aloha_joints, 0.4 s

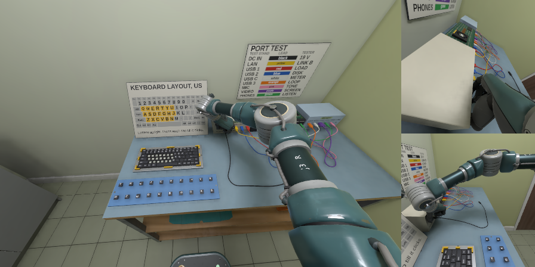R joints 89 14 -114 52 -107 94 -35, 680 -182 40, 16 -5 -99, -20 -98 1, 8, tips 17 31 106, 18 64 108, 7 43 74, -10 41 64, -21 39 59. Torso joints 669. Base. Head -4 45. Camera 136 -8 573, 70 -5 -71, -7 -100 0
[1.547, 0.239, -1.989, 0.905, -1.860, 1.645, -0.606, 0.08, 0.017, 0.031, 0.106, 0.018, 0.064, 0.108, 0.007, 0.043, 0.074, -0.010, 0.041, 0.064, -0.021, 0.039, 0.059, 0.669, 0.000, 0.000, 0.000, -0.070, 0.786]

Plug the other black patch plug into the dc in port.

[1.651, 0.398, -2.018, 1.307, -1.972, 1.614, -0.392, 0.08, 0.018, 0.031, 0.106, 0.018, 0.064, 0.107, 0.007, 0.043, 0.075, -0.010, 0.040, 0.066, -0.022, 0.039, 0.058, 0.669, 0.000, 0.000, 0.000, -0.070, 0.786]
